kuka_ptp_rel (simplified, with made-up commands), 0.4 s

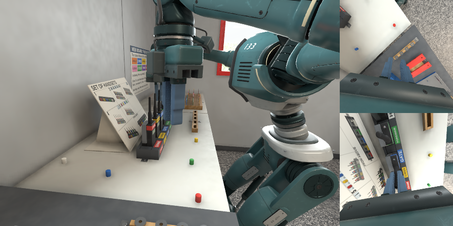R joints 104 30 -99 99 -79 86 160, 453 -99 193, 0 0 -100, -100 4 0, 8. L joints 115 88 -95 120 101 -107 68, 329 395 252, 0 0 -100, -57 82 0, 22. Torso joints 341. Base. Camera 288 727 346, 13 -96 -26, -99 -14 2

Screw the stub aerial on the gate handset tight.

R: PTP_REL {A1 -2.59, A2 0.28, A3 3.32, A4 -0.12, A5 -1.82, A6 2.36, A7 -47.79}
R: GRIP(22.6)
